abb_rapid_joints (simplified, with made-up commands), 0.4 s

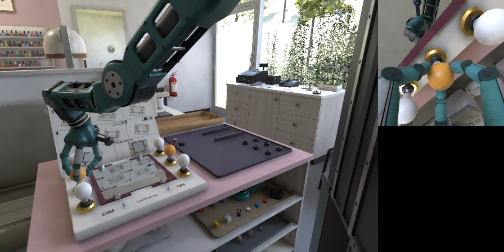R joints 10 42 46 -24 -93 -76, 584 -97 93, 11 23 -97, 39 88 26, 38, tips 0 -26 152, 23 13 152, -25 15 152. Torso joints 837. Base. Camera 64 347 427, 31 -90 -30, -95 -32 -2
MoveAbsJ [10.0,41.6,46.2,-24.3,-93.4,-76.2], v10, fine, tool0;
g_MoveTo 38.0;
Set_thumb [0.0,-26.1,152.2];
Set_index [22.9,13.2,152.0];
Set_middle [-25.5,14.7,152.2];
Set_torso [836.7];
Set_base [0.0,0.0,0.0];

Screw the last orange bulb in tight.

MoveAbsJ [10.6,43.4,42.9,-9.8,-109.1,-23.6], v150, fine, tool0;
g_MoveTo 23.1;
Set_thumb [0.0,-13.3,147.0];
Set_index [7.9,3.2,144.9];
Set_middle [-9.0,5.2,145.2];
Set_base [-0.3,0.0,0.0];
